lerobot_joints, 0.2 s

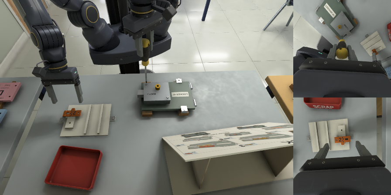R joints 43 15 37 120 119 -33 49, 449 -322 82, 40 -10 -91, -26 -97 0, 88. L joints -20 36 29 76 -32 88 -100, 446 -14 238, 2 2 -100, 47 -88 -1, 33. Torso joints 421. Base. Camera 870 -126 582, -56 15 -82, 28 96 -2
{"right_j1.pos": 43.4, "right_j2.pos": 15.0, "right_j3.pos": 36.8, "right_j4.pos": 119.5, "right_j5.pos": 119.1, "right_j6.pos": -33.1, "right_j7.pos": 49.3, "right_grip.pos": 80, "left_j1.pos": -20.4, "left_j2.pos": 36.4, "left_j3.pos": 29.1, "left_j4.pos": 75.6, "left_j5.pos": -31.9, "left_j6.pos": 88.1, "left_j7.pos": -99.8, "left_grip.pos": 30, "t1.pos": 421.4, "forward.pos": 0.0, "left.pos": 0.0, "turn_left.pos": 0.0}

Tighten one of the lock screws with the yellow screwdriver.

{"right_j1.pos": 43.5, "right_j2.pos": 15.0, "right_j3.pos": 36.8, "right_j4.pos": 119.5, "right_j5.pos": 119.1, "right_j6.pos": -33.1, "right_j7.pos": 49.3, "right_grip.pos": 80, "left_j1.pos": -24.6, "left_j2.pos": 36.0, "left_j3.pos": 22.6, "left_j4.pos": 74.6, "left_j5.pos": -29.0, "left_j6.pos": 87.8, "left_j7.pos": -72.2, "left_grip.pos": 21, "t1.pos": 421.5, "forward.pos": 0.1, "left.pos": -0.2, "turn_left.pos": 0.0}
